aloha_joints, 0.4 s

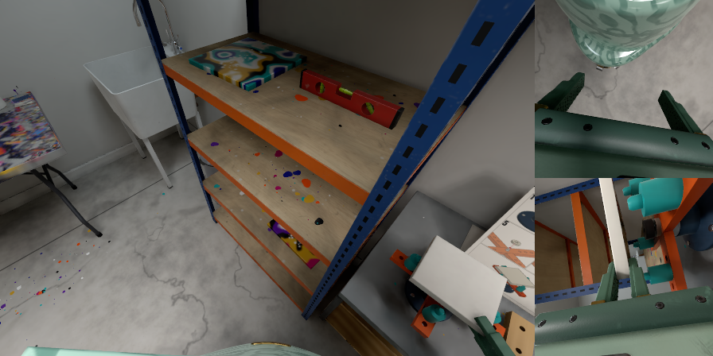R joints -26 73 -61 95 -77 -100 102, 209 -424 946, 98 20 -1, -1 0 -100, 16. L joints 14 17 -130 30 -128 -9 -30, 43 249 544, -9 -24 -97, -95 33 1, 110. Torso joints 456. Base. Camera 110 3 1491, 66 3 -75, 5 -100 0
[0.247, 0.292, -2.262, 0.518, -2.232, -0.151, -0.519, 1.00, -0.447, 1.276, -1.060, 1.655, -1.350, -1.748, 1.784, 0.15, 0.456, 0.000, 0.000, 0.000]

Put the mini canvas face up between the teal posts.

[0.247, 0.292, -2.262, 0.517, -2.232, -0.151, -0.519, 1.00, -0.421, 1.207, -1.057, 1.561, -1.370, -1.740, 1.807, 0.00, 0.456, 0.000, 0.000, 0.000]
